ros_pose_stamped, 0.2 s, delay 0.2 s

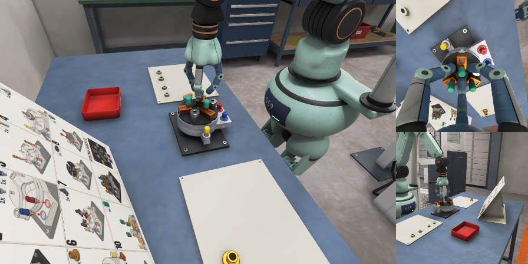R 387 43 127, 0 0 -100, -49 87 0, 29, tips 0 -23 146, 19 11 147, -19 11 147. Base. Camera 565 538 453, -25 -69 -68, -95 30 4
pose: {position: {x: 0.3868, y: 0.0428, z: 0.1265}, orientation: {x: 0.256, y: -0.967, z: -0.001, w: 0.000}}
gripper: {position: 0.0292}
thumb: {thumb_x: 0.0000, thumb_y: -0.0231, thumb_z: 0.1464}
index: {index_x: 0.0193, index_y: 0.0113, index_z: 0.1468}
middle: {middle_x: -0.0193, middle_y: 0.0113, middle_z: 0.1468}
base: {forward: 0.0000, left: 0.0000, turn_left: 0.000}

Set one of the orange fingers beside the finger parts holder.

pose: {position: {x: 0.3868, y: 0.0428, z: 0.1266}, orientation: {x: 0.256, y: -0.967, z: -0.001, w: 0.000}}
gripper: {position: 0.0145}
thumb: {thumb_x: 0.0000, thumb_y: -0.0147, thumb_z: 0.1465}
index: {index_x: 0.0115, index_y: 0.0066, index_z: 0.1470}
middle: {middle_x: -0.0116, middle_y: 0.0067, middle_z: 0.1470}
